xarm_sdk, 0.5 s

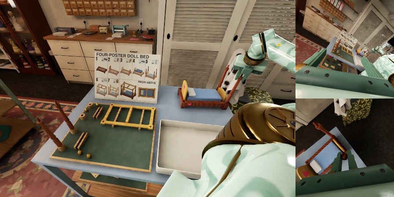R 150 -789 218, 7 -40 -91, -99 -15 -1, 18. L 353 405 369, 49 -86 -14, -78 -51 36, 110. Base. Head -48 40. Camera 130 -63 544, 51 -57 -64, -74 -67 0
right.set_servo_cartesian([150.4, -788.5, 217.9, -179.3, -24.0, -81.4])
right.set_gripper_position(136)
left.set_servo_cartesian([352.7, 404.7, 368.6, 111.1, -67.6, 10.2])
left.set_gripper_position(850)
base.move(0.0, 0.0, 0.0)
head.move(-48.0, 39.9)

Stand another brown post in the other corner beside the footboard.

right.set_servo_cartesian([150.8, -788.7, 206.3, -179.3, -24.0, -81.4])
right.set_gripper_position(0)
left.set_servo_cartesian([352.8, 404.7, 368.5, 111.1, -67.6, 10.2])
base.move(-0.1, -0.2, 0.0)
